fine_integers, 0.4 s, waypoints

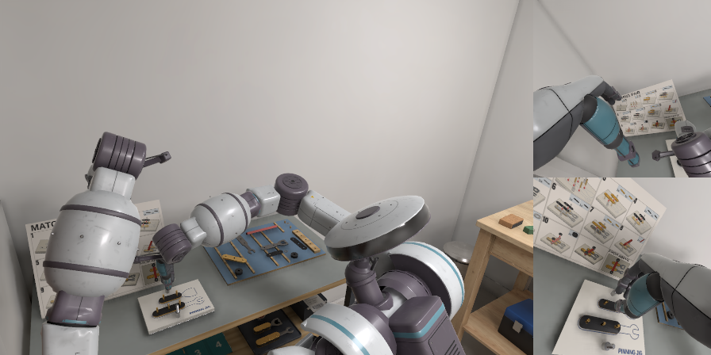R 705 250 102, 2 -1 -100, 89 -46 2, 12, tips 21 42 153, 33 74 154, 9 74 154. L 659 397 449, 24 -8 -97, -97 -4 -24, 119, tips 22 14 152, 30 -130 154, 6 -130 154. Base. Camera -164 690 884, 64 -65 -40, -70 -71 3
70541,24981,10184,26715,16272,155,1197,2148,4181,15347,3348,7433,15427,883,7403,15410,65934,39724,44894,-21568,20997,-3518,11900,2150,1368,15189,2991,-12964,15358,582,-13014,15448,0,0,0

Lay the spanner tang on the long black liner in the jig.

70548,24977,10200,26716,16265,170,3273,2048,1981,15647,3149,10037,15827,683,5803,13710,65922,39702,44923,-21565,20998,-3517,11900,2150,1368,15189,2991,-12964,15358,582,-13014,15448,-12,-14,1
